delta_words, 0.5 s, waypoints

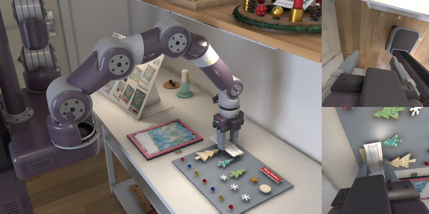R 216 667 937, 4 100 2, -87 4 -50, 45. L -518 594 1324, 0 100 -1, 49 -1 -87, 94. Base. Camera 1495, -1 48 88, 100 3 0

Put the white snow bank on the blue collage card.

R left 194 up 2 away 44 tipnear 1 tipleft 2 close 10 L right 0 tipaway 0
